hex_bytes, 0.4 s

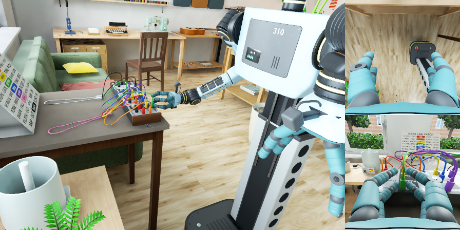R -50 448 1010, -90 -2 -44, -43 -5 90, 14, tips 19 -16 131, 19 15 131, -19 16 131, -19 -15 131. L 231 233 284, 0 100 0, -43 0 90, 112, tips 19 66 131, 19 -66 131, -19 -66 131, -19 66 131. Base. Camera 525, 4 46 89, 100 -8 0

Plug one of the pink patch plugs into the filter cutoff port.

ADF8027B68048A678AD7080080D8038007E77FD8008037FD8008128067FD7FC800800800800000800800800800800800800800800800800800800800800
